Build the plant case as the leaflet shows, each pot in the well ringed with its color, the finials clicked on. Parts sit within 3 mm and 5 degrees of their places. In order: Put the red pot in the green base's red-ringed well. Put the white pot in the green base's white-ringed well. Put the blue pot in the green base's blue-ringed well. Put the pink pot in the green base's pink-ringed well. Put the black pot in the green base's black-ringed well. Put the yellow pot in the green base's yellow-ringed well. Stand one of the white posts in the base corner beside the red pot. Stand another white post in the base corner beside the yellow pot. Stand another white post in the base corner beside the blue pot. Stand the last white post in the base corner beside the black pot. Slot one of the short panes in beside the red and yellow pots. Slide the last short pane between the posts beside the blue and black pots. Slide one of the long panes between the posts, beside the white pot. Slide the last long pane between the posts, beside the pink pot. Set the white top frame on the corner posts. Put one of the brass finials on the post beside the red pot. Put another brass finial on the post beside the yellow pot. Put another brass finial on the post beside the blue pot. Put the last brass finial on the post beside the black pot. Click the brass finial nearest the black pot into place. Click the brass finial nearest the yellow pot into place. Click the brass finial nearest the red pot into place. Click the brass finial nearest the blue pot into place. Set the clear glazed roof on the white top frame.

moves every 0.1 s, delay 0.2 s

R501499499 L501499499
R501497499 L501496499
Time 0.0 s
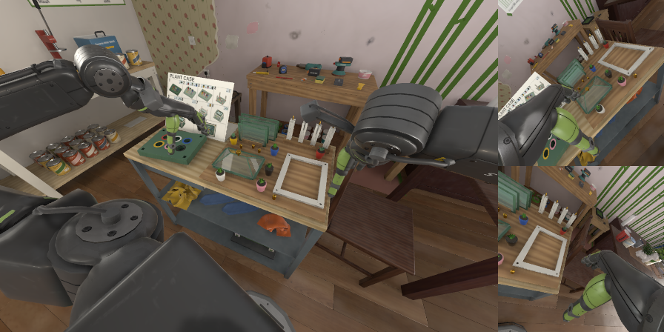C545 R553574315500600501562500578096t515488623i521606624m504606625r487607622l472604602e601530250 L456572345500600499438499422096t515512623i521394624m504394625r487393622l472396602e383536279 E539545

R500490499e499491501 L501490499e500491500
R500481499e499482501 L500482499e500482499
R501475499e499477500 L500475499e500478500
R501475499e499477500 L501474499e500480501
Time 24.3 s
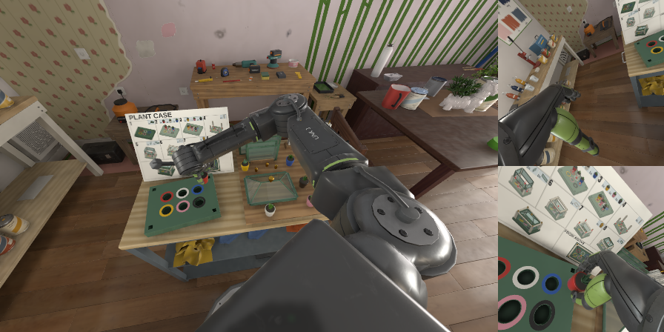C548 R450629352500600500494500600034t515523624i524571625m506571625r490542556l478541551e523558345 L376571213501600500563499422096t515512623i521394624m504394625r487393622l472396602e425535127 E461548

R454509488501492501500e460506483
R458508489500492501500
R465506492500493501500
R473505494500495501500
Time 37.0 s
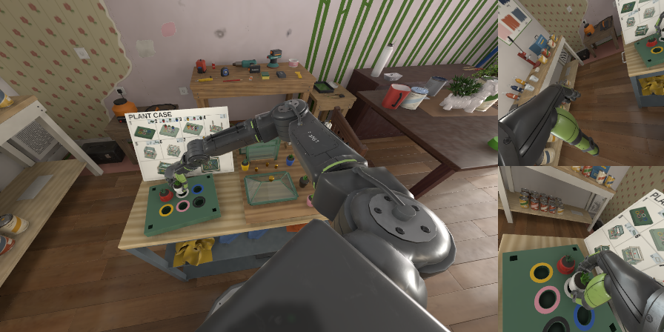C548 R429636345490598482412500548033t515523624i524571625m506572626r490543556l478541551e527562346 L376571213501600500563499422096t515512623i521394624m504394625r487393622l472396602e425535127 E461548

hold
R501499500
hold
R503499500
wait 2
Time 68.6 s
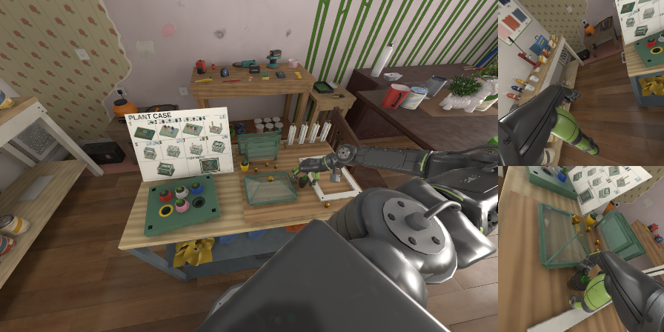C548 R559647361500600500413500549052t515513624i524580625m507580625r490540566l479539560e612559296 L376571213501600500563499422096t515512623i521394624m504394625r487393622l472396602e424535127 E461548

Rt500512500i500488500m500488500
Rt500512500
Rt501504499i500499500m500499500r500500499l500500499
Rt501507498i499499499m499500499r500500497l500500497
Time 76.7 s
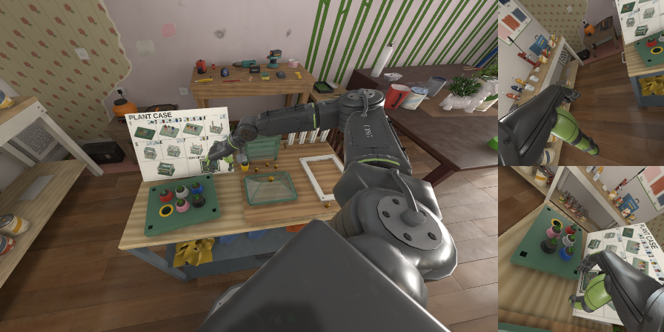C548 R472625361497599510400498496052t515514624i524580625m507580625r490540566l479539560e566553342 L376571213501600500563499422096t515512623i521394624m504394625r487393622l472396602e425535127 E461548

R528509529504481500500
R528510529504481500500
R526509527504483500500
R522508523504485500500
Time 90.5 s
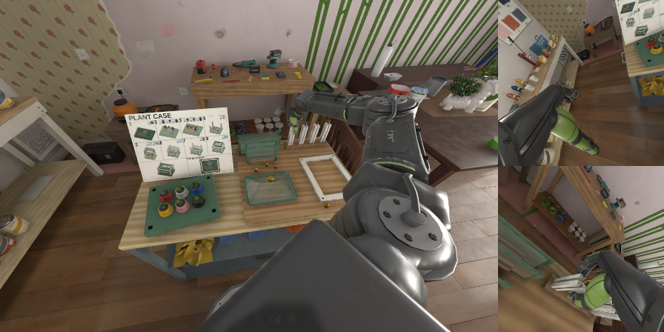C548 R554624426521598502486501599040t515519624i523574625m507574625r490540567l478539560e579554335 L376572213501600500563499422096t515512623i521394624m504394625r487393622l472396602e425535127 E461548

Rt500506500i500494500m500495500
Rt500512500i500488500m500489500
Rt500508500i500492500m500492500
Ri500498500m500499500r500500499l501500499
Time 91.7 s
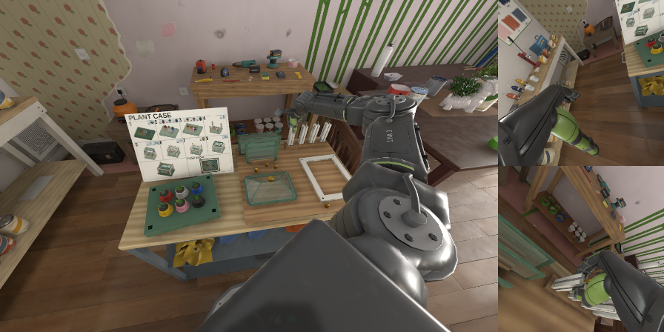C548 R554624426521598502486501599019t515531623i523565625m506565625r490540562l479539555e579554335 L376571213501600500563499422096t515512623i521394624m504394625r487393622l472396602e425535127 E461548

Rr500501497l500501498
hold
R499498499
Rr500501499l500501499
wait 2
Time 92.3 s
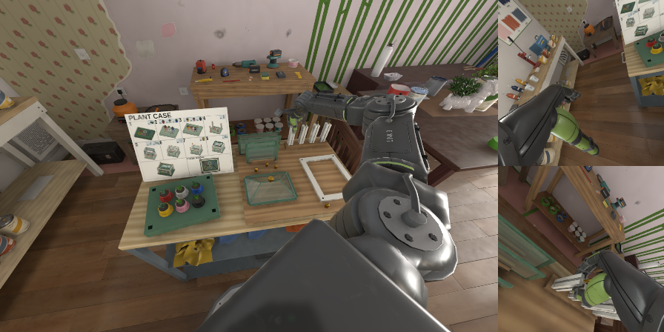C548 R554624426521598502486501599019t515531623i523565625m506565625r490541558l479540552e579554335 L376571213501600500563499422096t515512623i521394624m504394625r487393622l472396602e425535127 E461548

R500487499t500511497r499501499l500501499
R500475499
R499469499
R498467498
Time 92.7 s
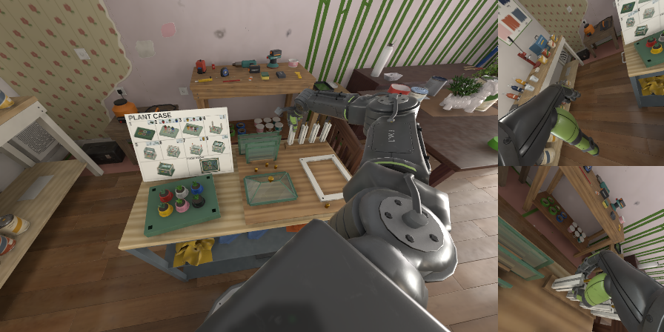C548 R554621426521598502486501599019t515531623i523565625m506565625r490542557l478542551e580553335 L376571213501600500563499422096t515512623i521394624m504394625r487393622l472396602e425535126 E461548

R493461496500498500500
R485455493500495500500
R474455487500492500500
R466460482500490500500
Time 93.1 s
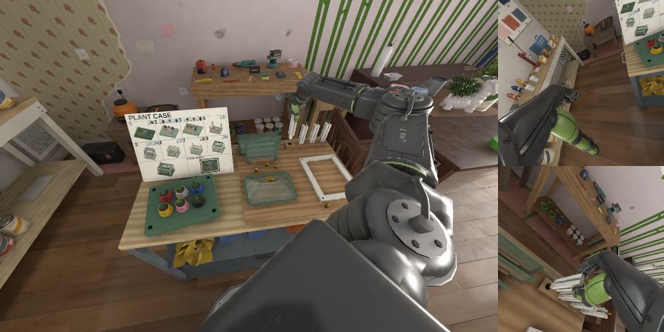C548 R552605425521598503484501599019t515531623i523565625m506565625r490542556l478542551e582550333 L376571213501600500563499422096t515512623i521394624m504394625r487393622l472396602e424535127 E461548

R459468479500487500500
R455475478500486500500e496492502
R453480477500485500500e494490503
R452485476500485500500
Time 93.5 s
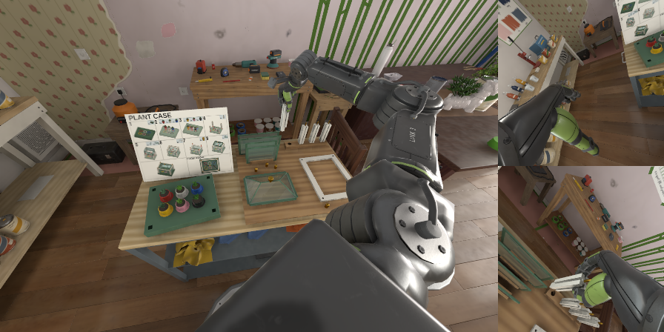C548 R536589418520598507467500594019t515531623i523565625m506565625r490542556l478542551e584548333 L376571213501600500563499422096t515512623i521394624m504394625r487393622l472396602e424535127 E461548

R451489475499485500500
R451491475499484501500
R451494475500484501500
R451496475500485500500
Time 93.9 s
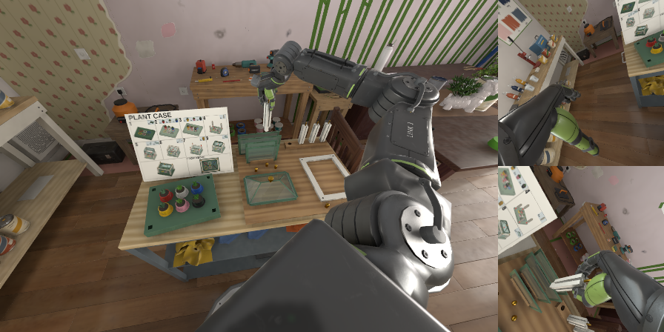C548 R515583407518598511446500584019t515531623i523564625m506565625r490542556l478542551e580544335 L376571213501600500563499422096t515512623i521394624m504394625r487393622l472396602e425535127 E461548

R450497475500484500500e480490509
R450499475500484500500
R451500475500485501500
R452503475499485501500
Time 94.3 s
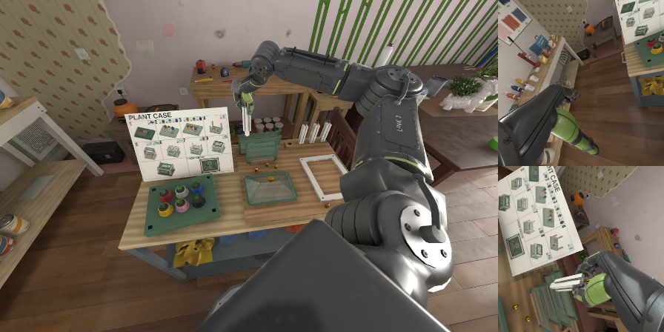C548 R493582397515598515428500569019t515531623i523564625m506565625r490542556l478542551e573541338 L376571213501600500563499422096t515512623i521394624m504394625r487393622l472396602e425535127 E461548

R452504476500484500500
R452505476500484500500
R452506475500484501500e467496508
R452507475500485501500
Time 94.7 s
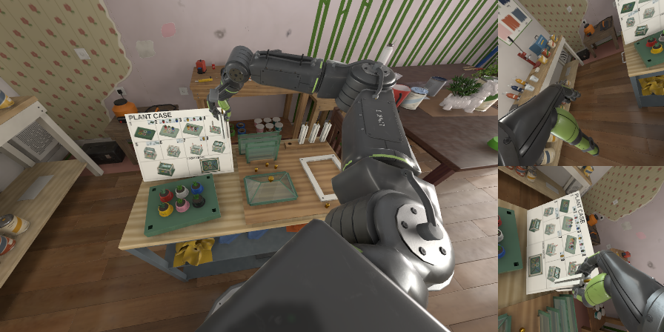C548 R471584386511598518413501550019t515531623i523564625m506565625r490542556l478542551e562540342 L376571213501600500563499422096t515512623i521394624m504394625r487393622l472396602e425535127 E461548

R453509476500485500500
R453510476500484500500
R453511477500485501500e463503502
R454513477500485501500
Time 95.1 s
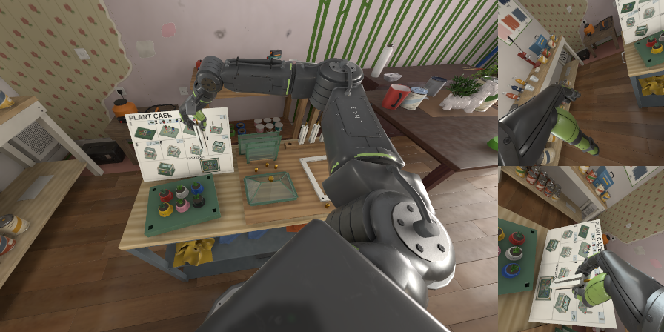C548 R450588375507598520404501528019t515531623i523564625m506565625r490542556l478542551e547539345 L376572213501600500563499422096t515512623i521394624m504394625r487393622l472396602e425535127 E461548

R455514476500485501500
R455515476500485501500
R455518478500485501500
R456520478500486500500e457514490
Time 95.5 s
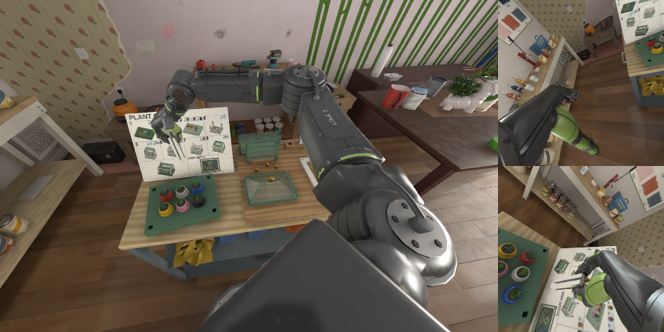C548 R429594365502598520400501505019t515531623i523564625m506565625r490542556l478542551e530542346 L376571213501600500563499422096t515512623i521394624m504394625r487393622l472396602e425535127 E461548

R458522479501486500500
R461524480501487501500
R467524483500489501500
R474522487500491501500
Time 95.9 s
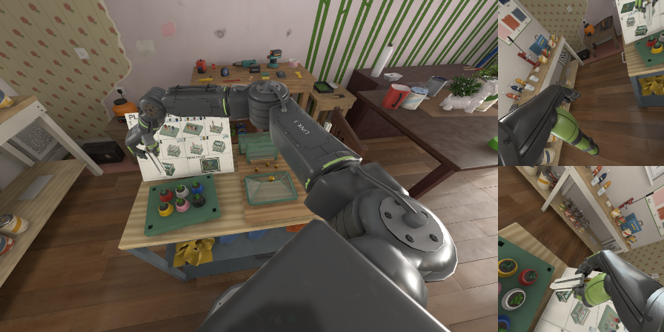C548 R409604355498598521401501483019t515531623i523564625m506565625r490542556l478542551e511549342 L376571213501600500563499422096t515512623i521394624m504394625r487393622l472396602e425535127 E461548

R483517491500494501500
R490512494500496501500
R495505497
hold
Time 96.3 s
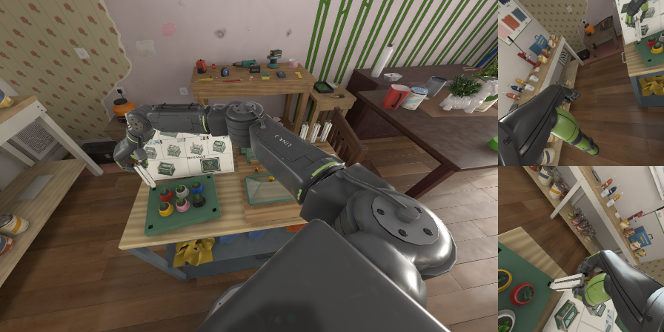C548 R398613350495598520404501472019t515531623i523564625m506565625r490542556l478542551e498558335 L377571213501600500563499422096t515512623i521394624m504394625r487393622l472396602e426535127 E461548

hold
R502499500
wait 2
R503499500
hold
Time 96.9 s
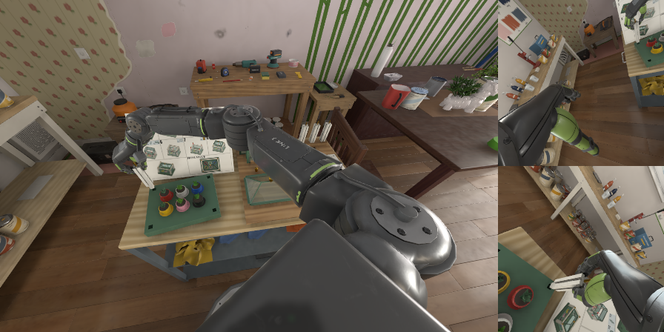C548 R397614350494598520404500471019t515531623i523564625m506565625r490542556l478542551e496559334 L377571213501600500563499422096t515512623i521394624m504394625r487393622l472396602e425535127 E461548

hold
hold
R502498500
hold
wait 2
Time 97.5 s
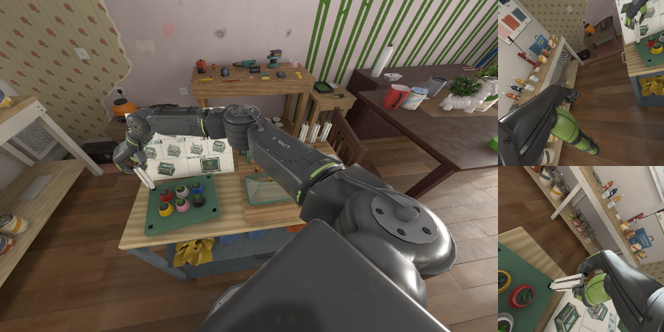C548 R398614350494598520404500471019t515531623i523564625m506565625r490542556l478542551e496559334 L377571213501600500563499422096t515512623i521394624m504394625r487393622l472396602e425535127 E461548

hold
R502501500500502500500
R502503500501504501500
R501503500501504501500
R501502500
R501503499
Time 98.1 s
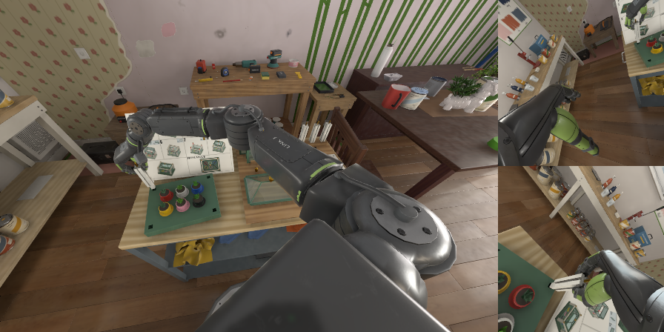C548 R398615350494598521403500474019t515531623i523564625m506565625r490542556l478542551e497559335 L377571213501600500563499422096t515512623i521394624m504394625r487393622l472396602e426535127 E461548

R502504500
R502505500
R502507500e499502498
R501512499e497503497
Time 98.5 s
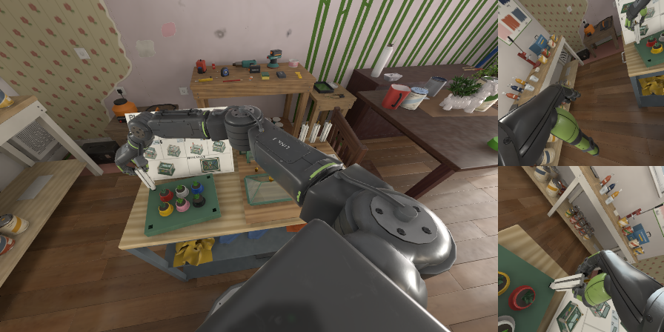C548 R398617350494598521403500475019t515531623i523564625m506565625r490542556l478542551e497560335 L376571213501600500563499422096t515512623i521394624m504394625r487393622l472396602e425535127 E461548

R502517499t502511497i499494498m500494498r500501499
R502516500
R502510501
R502507500
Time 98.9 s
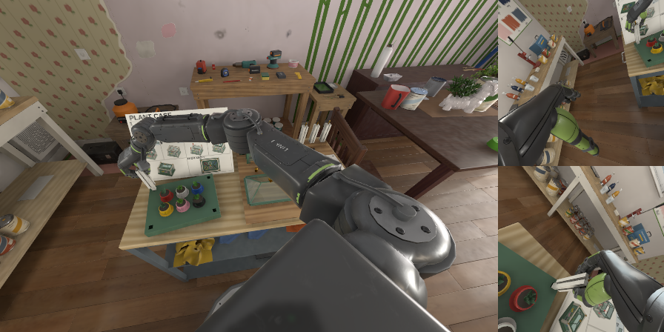C548 R397622350494598521403499476019t514531623i523564625m506565625r490542556l478542551e496562334 L376572213501600500563499422096t515512623i521394624m504394625r487393622l472396602e425535127 E461548

hold
hold
R502496500
R502489500
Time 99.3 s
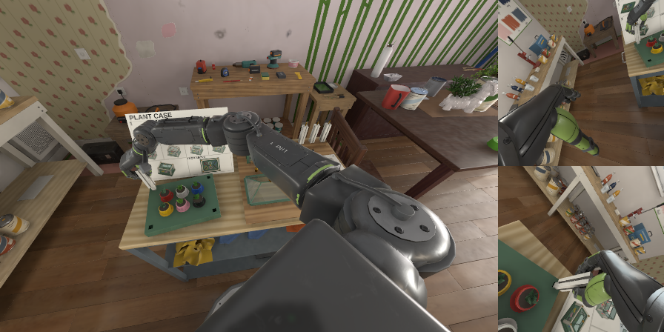C548 R397623350494598521403499476019t514530623i523564625m507565624r490543556l478542551e496563334 L376572213501600500563499422096t515512623i521394624m504394625r487393622l472396602e425535127 E461548

R501487500
R502491499
hold
hold
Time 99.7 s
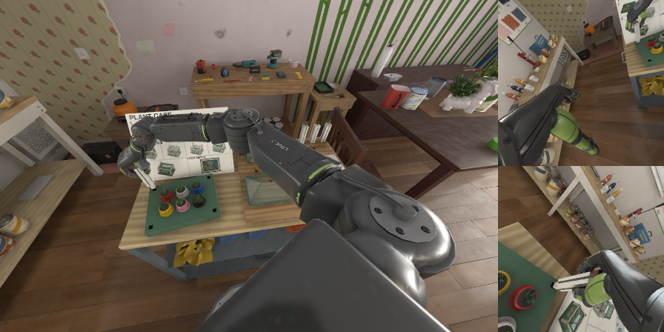C548 R398620350494598521403500475019t515530624i523564625m507565624r490543556l478542551e497561334 L376572213501600500563499422096t515512623i521394624m504394625r487393622l472396602e426535127 E461548

hold
hold
hold
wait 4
R502501499500500501500
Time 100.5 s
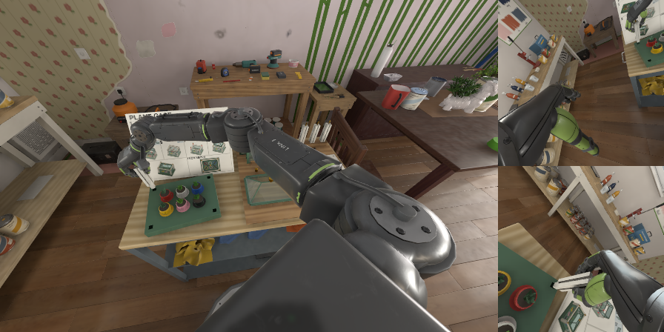C548 R398620350494598521403500475019t515530624i523564625m507565624r490543556l478542551e497561334 L377572213501600500563499422096t515512623i521394624m504394625r487393622l472396602e426535127 E461548

R502504498500500502500
R502505499
R501504500
R501505500
R501507499
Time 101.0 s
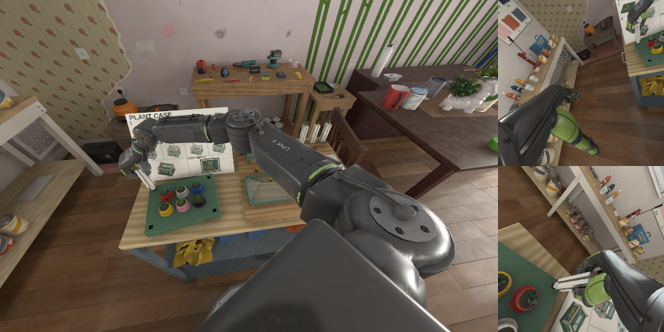C548 R398621349493598521403498475019t515530624i523564625m507565624r490543556l478542551e498562335 L377571213501600500563499422096t515512623i521394624m504394625r487393622l472396602e426535127 E461548

R502511499
R502514500
R501511500
R501506500
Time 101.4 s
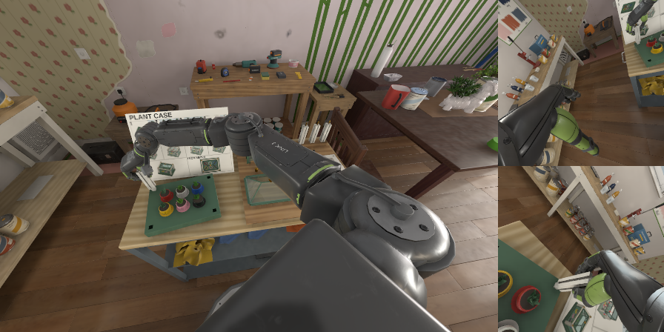C548 R398625349493598521403498475019t515530624i523564625m507565625r490543556l478542551e497564334 L376572213501600500563499422096t515512623i521394624m504394625r487393622l472396602e426535127 E461548

hold
hold
R502499499
hold
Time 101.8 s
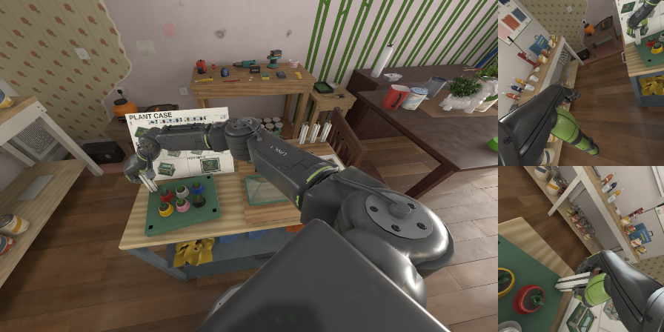C548 R398629349493598521403498475019t515530624i523564625m507565625r490543556l478542551e497567333 L377572213501600500563499422096t515512623i521394624m504394625r487393622l472396602e426535127 E461548

R501499500t502509498i500496499m499496498
Rt501503500i500499500m500498500
Rt500499500i500501500m500501500
Rt500497500i500503500m500503500
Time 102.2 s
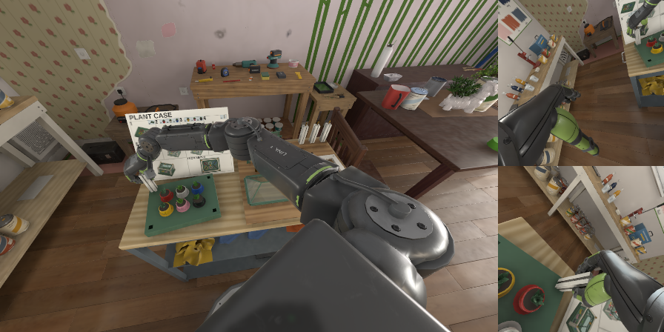C548 R398629349493597521403498475019t515530624i523564625m506565624r490543556l478542551e497567333 L376571213501600500563499422096t515512623i521394624m504394625r487393622l472396602e426535127 E461548

Rt500495500i500505500m500505500
Rt500492500i500508500m500507500r500498504l501498503
Ri500506500r500499504l500499503
Rr500498507l500499504
R502497500l500499502
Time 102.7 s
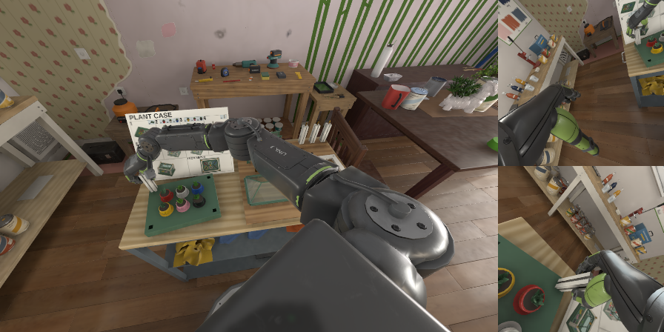C548 R398629349493598521403498475030t515525624i523570625m506570625r490542556l478542551e497567333 L376572213501600500563499422096t515512623i521394624m504394625r487393622l472396602e426535127 E461548

R502486500r500500504l501497504
R502473500r500500502l501498503
R504460501r500500502l501499503e505474507
R508453503500502500500r500500502
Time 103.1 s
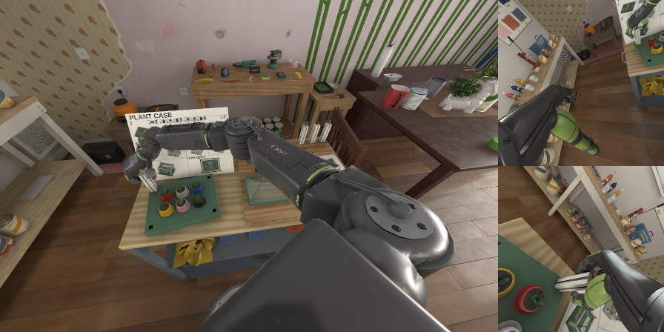C548 R398627349493598521403498475037t515521624i523573625m506573625r490540563l478540556e497566334 L377572213501600500563499422096t515512623i521394624m504394625r487393622l472396602e426535127 E461548

R519453508500505500500r500500502
R530458512500508500500t500499500i500501500m500501500l500501501
R538466517499510500500
R542472519499511500500
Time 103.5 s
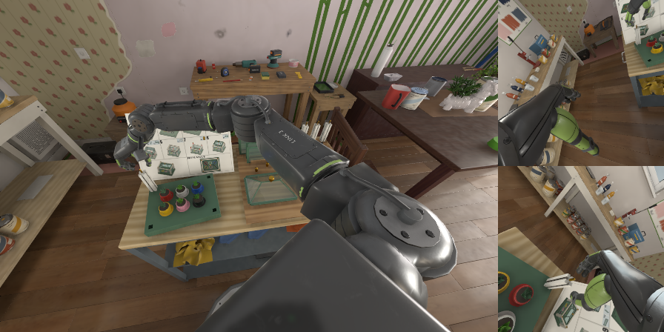C548 R402608351493597522402498479038t515520624i523573625m506573625r490541566l479538559e503553338 L377571213501600500563499422096t515512623i521394624m504394625r487393622l472396602e426535127 E461548

R546478520499512499500e540482511
R547482520500513499500e541482508
R547485521500513500500e541487506
R549489521499513500500e543490503
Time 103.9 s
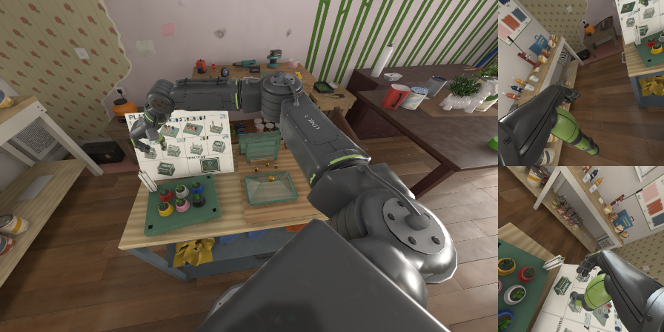C548 R419596359497598522400498495039t515520624i523574625m506574625r490541566l479539559e520545344 L376571213501600500563499422096t515512623i521394624m504394625r487393622l472396602e425535127 E461548

R549490522499514500500e541493501
R549492522500514499500
R549493522500513499500
R549496522499513499500
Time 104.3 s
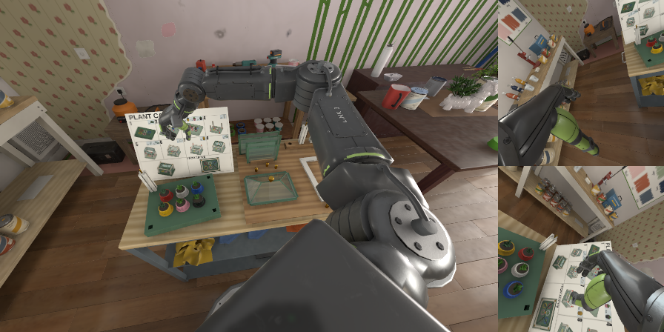C548 R440591369501598521401498516039t515520624i523574625m506574625r490541566l479539559e539540346 L376571213501600500563499422096t515512623i521394624m504394625r487393622l472396602e425535127 E461548

R549496522499514500500
R549497521500514500500e535500492
R549499521500514499500
R549500522500513499500
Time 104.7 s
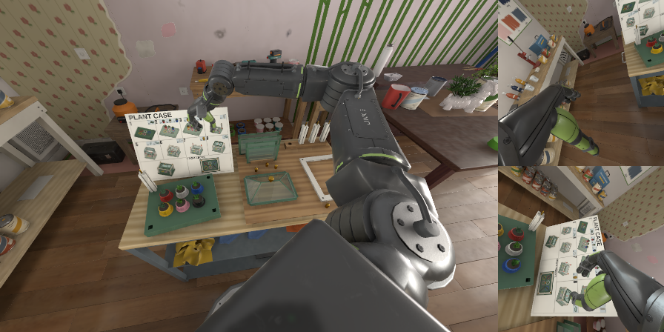C548 R461589379506598520407498536039t515520624i523574625m506574625r490541566l479539559e555541344 L376571213501600500563499422096t515512623i521394624m504394625r487393622l472396602e425535127 E461548

R549501522500513500500
R549501522500514500500
R549503522500514499500
R548504523500514499500e522505489
